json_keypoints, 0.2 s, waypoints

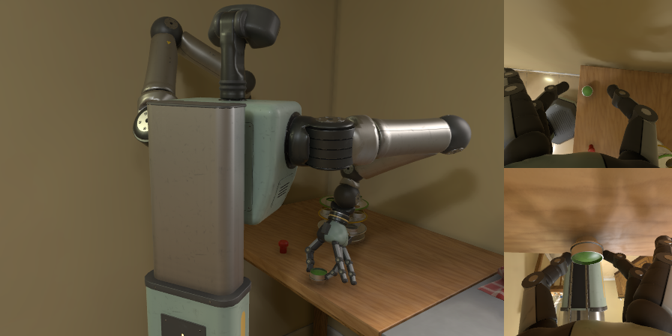R 246 -184 34, -48 17 -86, -33 -94 0, 44, tips 0 -33 145, 23 97 134, 0 29 146, -23 93 137. L 498 277 299, 24 44 -87, 87 -49 0, 59, tips 0 40 145, 23 -101 131, 0 -38 147, -23 -102 129. Base. Camera -836 -468 582, 88 41 -22, 42 -91 1
{"right": {"points": [303.7, -204.3, 137.4, 257.0, -153.5, 34.1, 235.7, -213.8, 33.9], "thumb": [0.0, -33.1, 144.8], "index": [23.0, 96.9, 133.7], "middle": [0.0, 28.6, 146.0], "ring": [-23.0, 93.3, 137.0]}, "left": {"points": [469.0, 224.2, 403.6, 532.3, 257.3, 299.3, 462.9, 295.9, 299.6], "thumb": [0.0, 39.6, 144.8], "index": [23.0, -100.6, 131.0], "middle": [0.0, -37.5, 146.8], "ring": [-23.0, -102.5, 129.0]}, "base": [0.0, 0.0, 0.000]}

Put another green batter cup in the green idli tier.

{"right": {"points": [303.5, -204.2, 137.6, 254.4, -160.4, 34.3, 238.0, -206.7, 34.1], "thumb": [0.0, -21.0, 141.7], "index": [23.0, 89.9, 138.7], "middle": [0.0, 12.7, 142.5], "ring": [-23.0, 90.5, 138.2]}, "left": {"points": [468.9, 224.4, 403.6, 532.4, 257.3, 299.3, 462.7, 296.0, 299.6], "thumb": [0.0, 39.6, 145.6], "index": [23.0, -103.6, 128.0], "middle": [0.0, -37.9, 146.8], "ring": [-23.0, -102.1, 129.4]}, "base": [0.0, -0.1, 0.000]}
